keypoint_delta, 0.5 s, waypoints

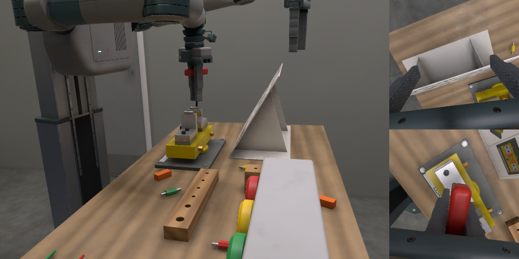R -2 203 1111, 0 100 0, 58 0 -81, 17. L 329 48 1089, 0 100 0, -46 0 -89, 128. Base. Camera 387, -1 27 96, 100 4 0

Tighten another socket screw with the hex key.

R499507499513500488490500514 L500500500500500500500500500 B500500500
